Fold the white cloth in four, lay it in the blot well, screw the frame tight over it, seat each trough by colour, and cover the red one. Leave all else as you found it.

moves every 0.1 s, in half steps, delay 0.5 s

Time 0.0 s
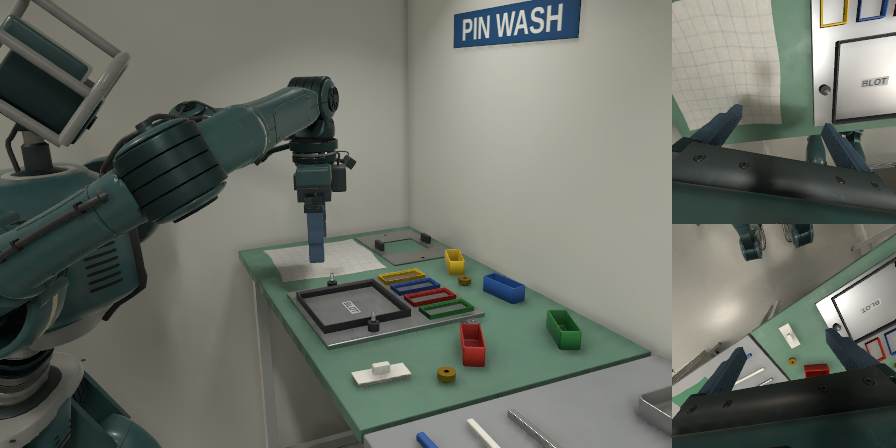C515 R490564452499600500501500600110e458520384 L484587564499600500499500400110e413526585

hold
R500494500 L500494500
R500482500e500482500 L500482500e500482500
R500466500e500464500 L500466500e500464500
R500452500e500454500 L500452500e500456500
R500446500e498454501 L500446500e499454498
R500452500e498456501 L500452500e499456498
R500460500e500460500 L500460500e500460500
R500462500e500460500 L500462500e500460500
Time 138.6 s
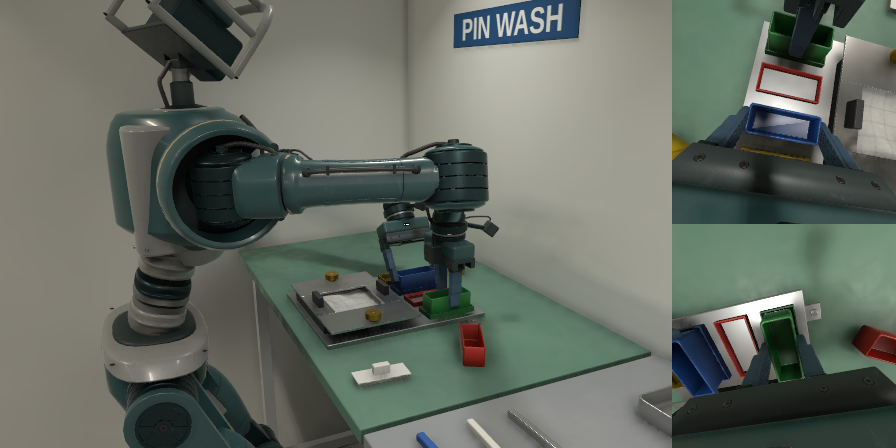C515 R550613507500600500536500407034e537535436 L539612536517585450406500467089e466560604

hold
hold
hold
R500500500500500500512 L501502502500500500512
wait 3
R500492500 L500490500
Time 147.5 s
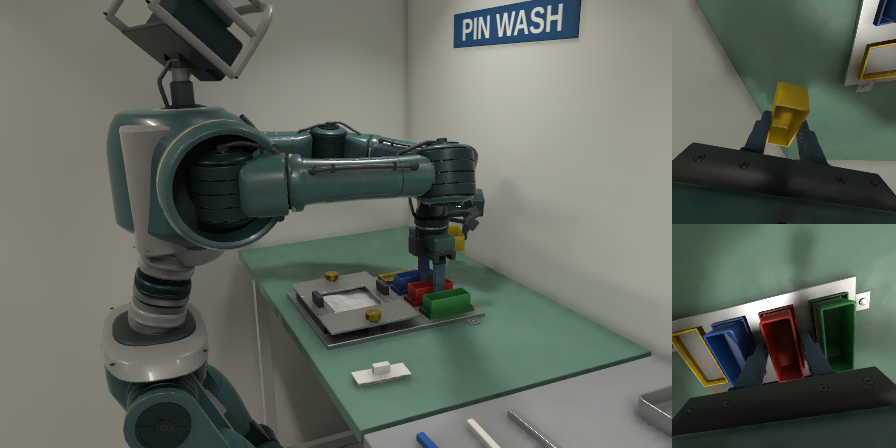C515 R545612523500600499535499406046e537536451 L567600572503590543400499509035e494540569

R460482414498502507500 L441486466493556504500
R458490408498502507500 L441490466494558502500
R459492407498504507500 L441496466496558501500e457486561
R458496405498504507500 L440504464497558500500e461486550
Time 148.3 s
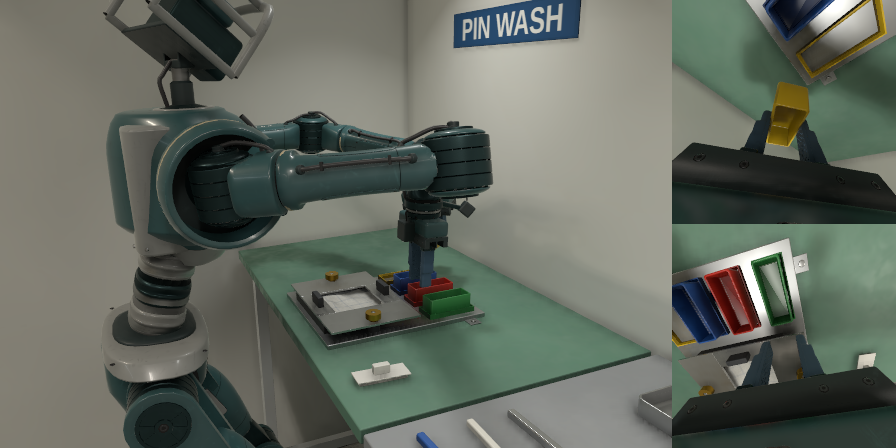C515 R534599497494600498533500405033e536528424 L550596562522593530421499561035e481534594

R459514409498502507500 L468512480505530496500
R459516409496502508500 L485506491502514499500
R461514415498502507500
R468510433498502504500 L500500500
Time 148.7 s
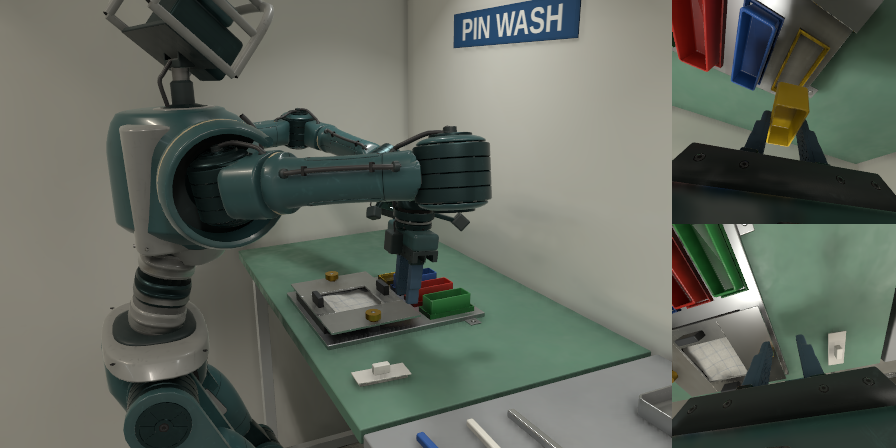C515 R524599477489599498531501405033e528529404 L538599555535592518454500589035e473534603

R479508455497502503500
R491504479
hold
hold
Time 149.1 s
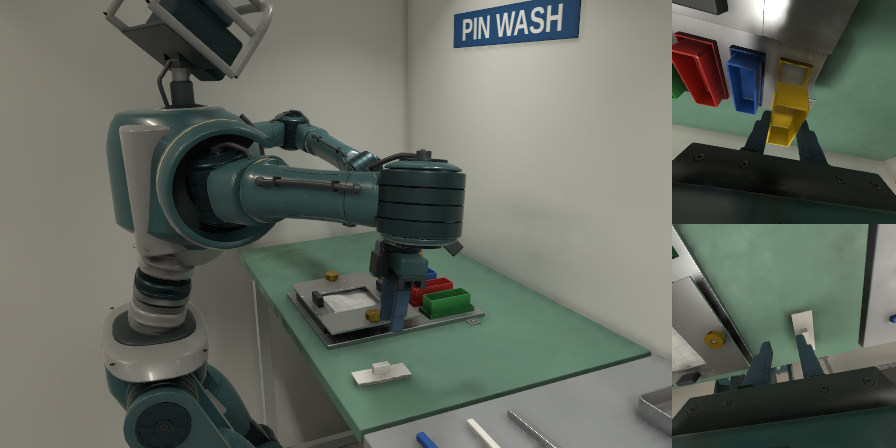C515 R517601459485599497529501404033e519532390 L534601552539591515467499594035e470535605

hold
hold
R502524499 L501520502
R503548497 L501540502
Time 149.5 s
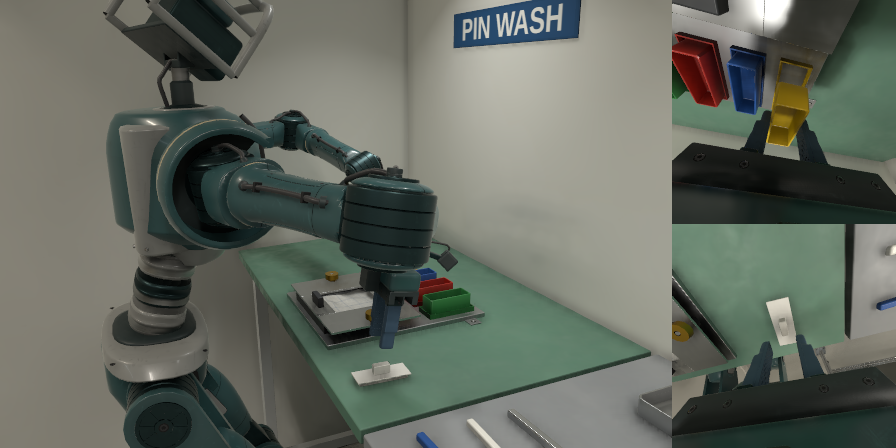C515 R513603451483598496528501404033e510534381 L534601552539591514467499594035e470535605

R502556499 L501544502
R500548500e513506510 L500536500
R500532500 L499528498
R501516502 L497520500
R500508500 L500514500
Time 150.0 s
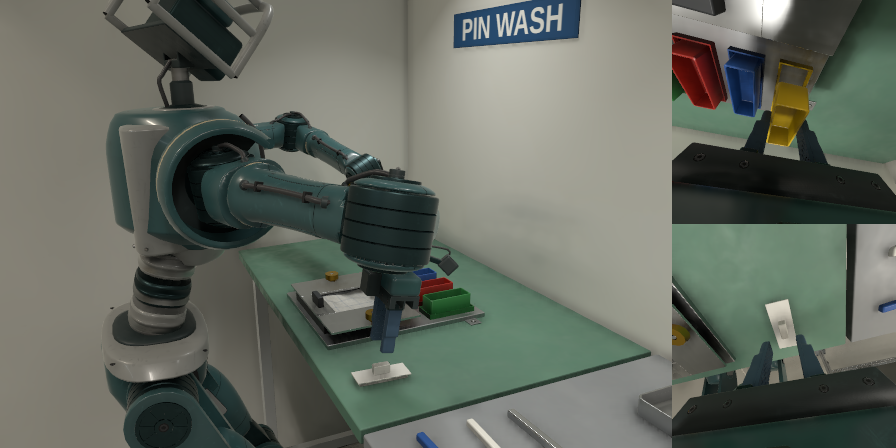C515 R513608451483598496528500404033e511535381 L534605553539591515467499594035e471537605

L500512500
hold
hold
R500500500501500502466
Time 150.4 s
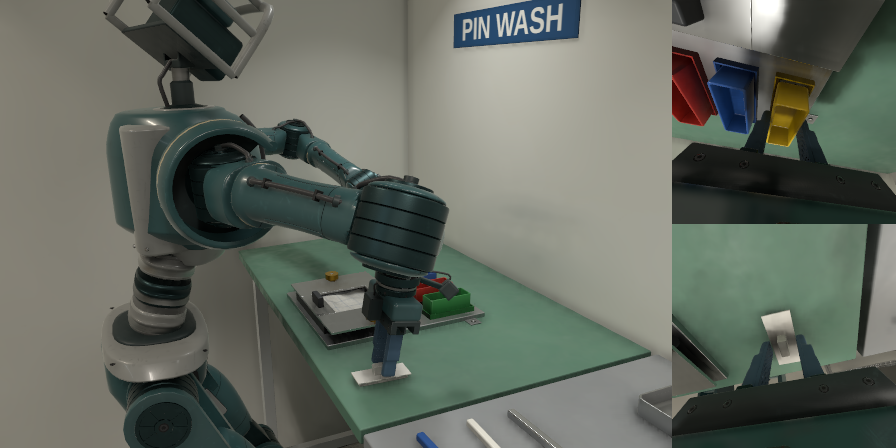C515 R513615451483598496528500404033e513536383 L533611552539591515467499594035e471541605

hold
R500500500500500500500
hold
hold
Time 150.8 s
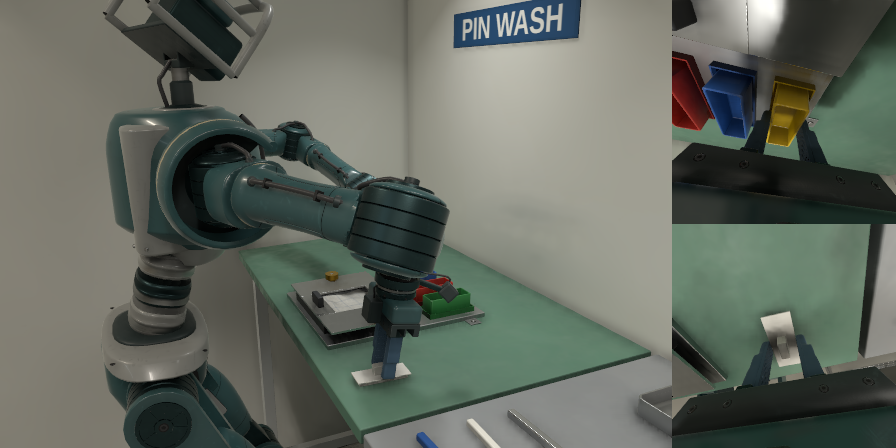C515 R513616451483598496528500404033e512536383 L534612552540591515467499594035e471541604

hold
hold
hold
L500504500500500500512
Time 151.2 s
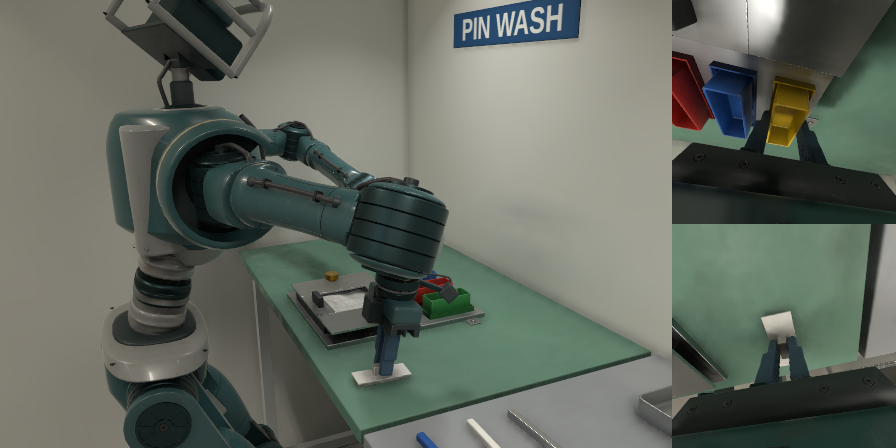C515 R513616451483598496528501404011e512537383 L534612552540591515467499594035e471541604

hold
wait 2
R500486500 L500484500
R500460500 L500458500
R504440507 L499438514498500504493
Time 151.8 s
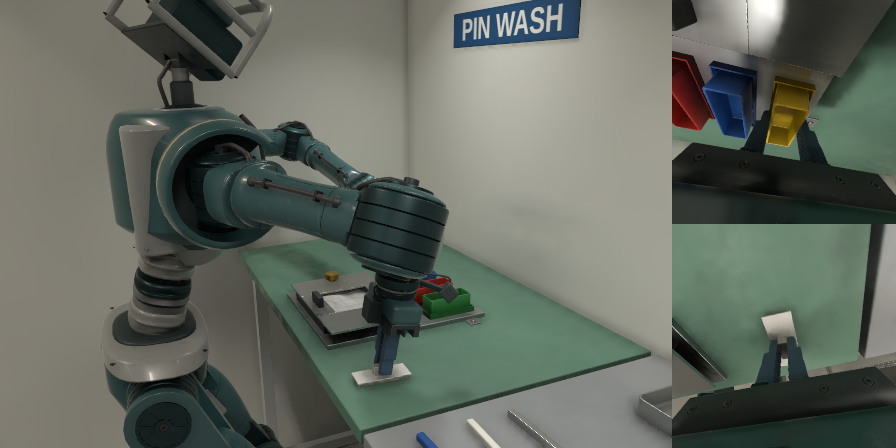C515 R513616451483598496528501404010e512537383 L533613552540591515467499594044e471542604

R508432519 L494434536496500511500
R520442543 L491442562496500517500
R531464573498498501500 L491454583492500522500
R541482591e574476590 L491468596490500526500e451474532
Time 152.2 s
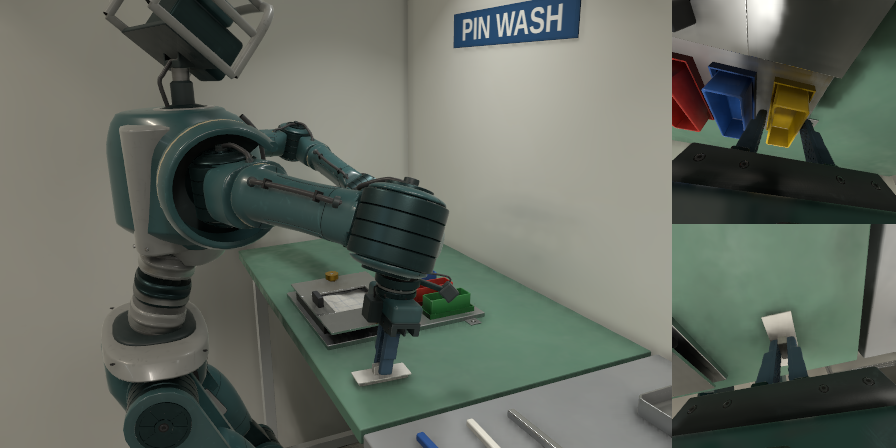C515 R513613451483598496528501404010e511536382 L534610552540591515466499594047e471539605

R542486595500496500500e566480596 L487480601490500526500
R542488595e555482595 L486492602492500528500
R542492595502498499500e546490597 L486508602492500528500
R543494597502498499500 L488516590492500525500
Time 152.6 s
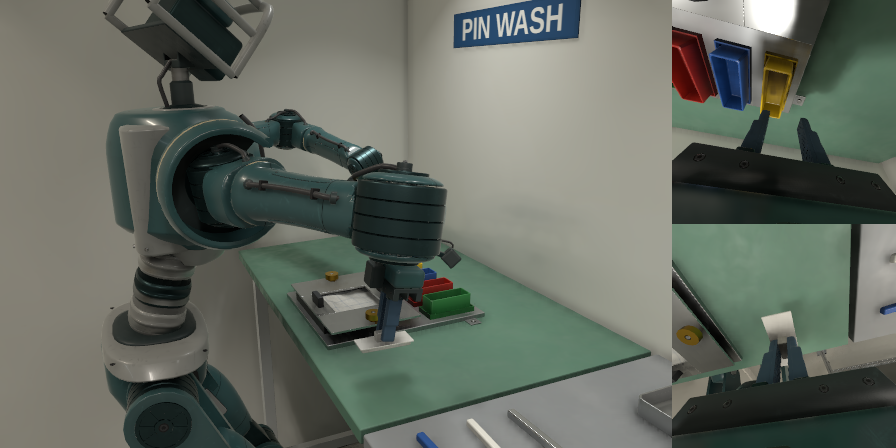C515 R516600458483598496528501404010e518531389 L532597562531594512467499594040e463532611

R543498597 L490516573495500519500
R542504595502498499500 L494510546497500513500
R544508594502496499500 L498504520
R544510594
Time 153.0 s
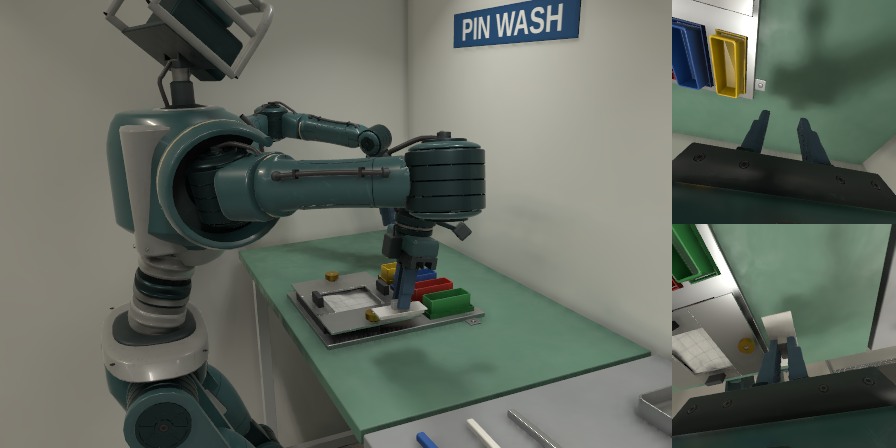C515 R525598479483598495531500405010e531528410 L530594584511599505467499594040e456531615

R542512592502498499500
R537512583502498499500
R532512567
R522508542502498499500
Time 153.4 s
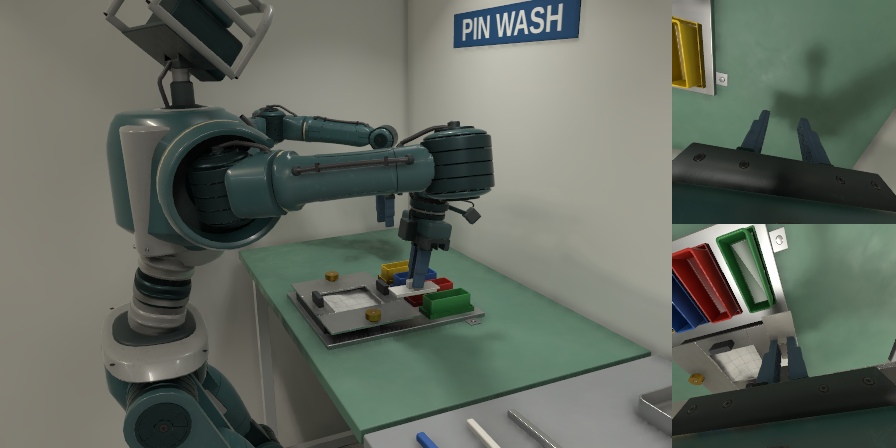C515 R535598500483598495532501405010e537529432 L528597598499600501467499594040e456532615

R508504516 L500500500
hold
R502500499
hold
